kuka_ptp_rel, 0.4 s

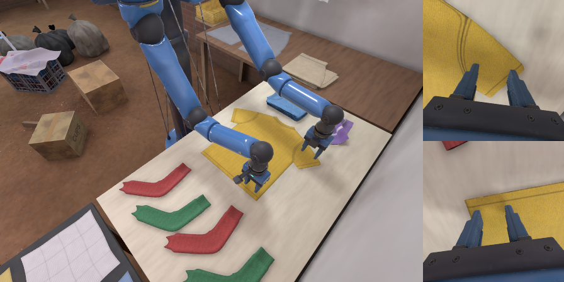R joints -2 31 78 0 -108 -88, 611 -198 785, 1 0 -100, -100 0 -1, 41. L joints -10 49 45 0 -94 -80, 689 105 794, 0 -1 -100, 100 0 0, 51. Torso joints 574. Base. Camera 788 -578 1566, -46 42 -78, 69 72 -2

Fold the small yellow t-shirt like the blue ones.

R: PTP_REL {A1 -0.01, A2 -0.14, A3 -0.43, A4 0.00, A5 0.60, A6 0.01}
L: PTP_REL {A1 -0.07, A2 -0.02, A3 -0.64, A4 0.00, A5 0.69, A6 0.07}
SET_torso({t1 -2.5})
